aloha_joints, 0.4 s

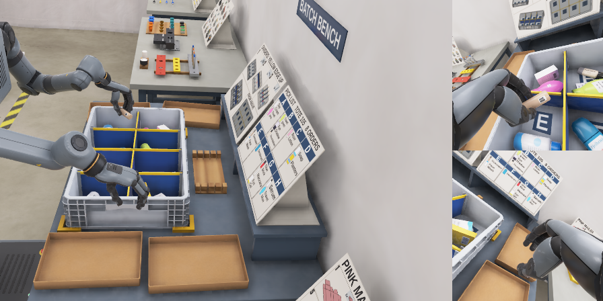R joints 63 105 -90 120 39 -25 70, 570 -397 198, 16 1 -99, 99 -1 16, 39, tips 17 19 123, 26 74 125, 6 74 124, -15 74 121. L joints 4 36 -25 131 2 -96 77, 498 229 148, 11 -15 -98, -80 -60 0, 18, tips 17 -29 123, 25 -63 125, 6 -64 124, -14 -63 121. Torso joints 646. Base. Camera 665 -1371 972, 14 84 -52, 99 -10 9
[0.071, 0.625, -0.432, 2.292, 0.039, -1.674, 1.336, 0.19, 0.017, -0.029, 0.123, 0.025, -0.063, 0.125, 0.006, -0.064, 0.124, -0.014, -0.063, 0.121, 1.107, 1.839, -1.571, 2.099, 0.688, -0.436, 1.217, 0.40, 0.017, 0.019, 0.123, 0.026, 0.074, 0.125, 0.006, 0.074, 0.124, -0.015, 0.074, 0.121, 0.646, 0.000, 0.000, 0.000]

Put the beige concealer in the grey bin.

[0.078, 0.611, -0.458, 2.278, 0.018, -1.675, 1.352, 0.03, 0.019, -0.048, 0.117, 0.024, -0.051, 0.121, 0.006, -0.059, 0.122, -0.014, -0.060, 0.120, 1.106, 1.847, -1.573, 2.074, 0.721, -0.395, 1.170, 0.40, 0.017, 0.020, 0.123, 0.026, 0.074, 0.125, 0.006, 0.074, 0.124, -0.015, 0.074, 0.121, 0.646, 0.000, 0.000, 0.001]
